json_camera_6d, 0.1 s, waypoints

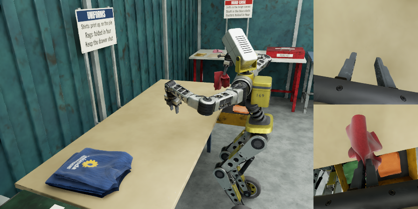R 590 -271 2185, -12 89 44, 40 -36 84, 4. L 118 36 1668, 16 72 68, 67 43 -61, 39. Base. Camera 1620, -5 -93 -37
{"right": {"position": [0.590, -0.271, 2.185], "rotation": [-0.908, -0.276, 0.317, 0.403, -0.364, 0.840], "gripper": 0.004}, "left": {"position": [0.118, 0.036, 1.668], "rotation": [0.727, -0.549, 0.412, 0.669, 0.430, -0.607], "gripper": 0.039}, "base": [0.000, 0.000, 0.000]}

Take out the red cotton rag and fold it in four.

{"right": {"position": [0.531, -0.261, 2.157], "rotation": [-0.909, -0.286, 0.304, 0.396, -0.361, 0.844], "gripper": 0.000}, "left": {"position": [0.118, 0.037, 1.669], "rotation": [0.729, -0.546, 0.412, 0.666, 0.430, -0.609], "gripper": 0.039}, "base": [0.000, 0.000, 0.000]}
